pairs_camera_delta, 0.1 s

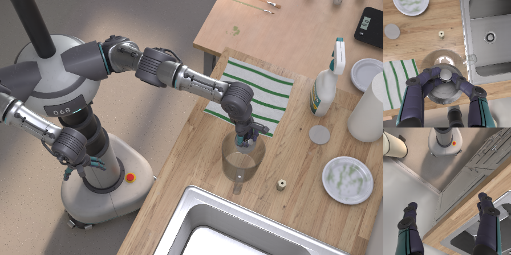R -277 115 1257, 0 44 90, 94 -31 15, 83, tips 0 -50 96, 8 49 97, -8 49 97. L 147 36 1250, 24 59 77, -61 71 -35, 11, tips 0 11 95, 8 -14 97, -8 -9 96. Camera 1355, 0 -44 -90

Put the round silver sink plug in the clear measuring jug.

R: position x=+0 y=+0 z=+0 | L: position x=+0 y=+2 z=+6 grip=-11 thumb thumb_x=+0 thumb_y=-19 thumb_z=-11 index index_x=+0 index_y=+19 index_z=-9 middle middle_x=+0 middle_y=+11 middle_z=-5
